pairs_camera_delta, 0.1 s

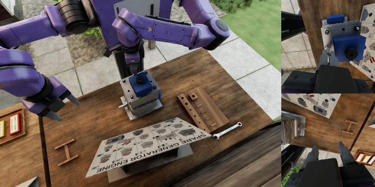R -243 52 449, 4 46 89, -65 69 -33, 60. L -29 -106 594, 4 46 89, 13 88 -46, 9. Base. Camera 1539, -4 -46 -89

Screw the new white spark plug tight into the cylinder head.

R: position x=+0 y=+0 z=+0 | L: position x=+0 y=+0 z=+1 rotation rx=+1.1 ry=+13.2 rz=+25.5 grip=-2 | base forward=+0 left=+0 turn_left=+0.0
